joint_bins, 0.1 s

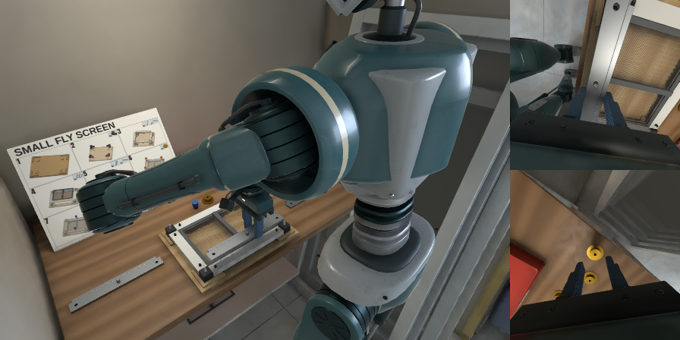R joints 85 52 -116 94 -95 61 -90, 456 -298 891, 0 0 -100, -73 -69 0, 39. L joints 61 38 -101 132 -126 85 1, 249 107 903, 0 0 -100, 99 -12 0, 33. Torso joints 498. Base. Camera -208 524 1479, 61 -58 -54, -71 -71 -4

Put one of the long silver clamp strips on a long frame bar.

128 128 128 128 128 128 128 90 126 127 126 125 125 126 127 53 128 128 128 128
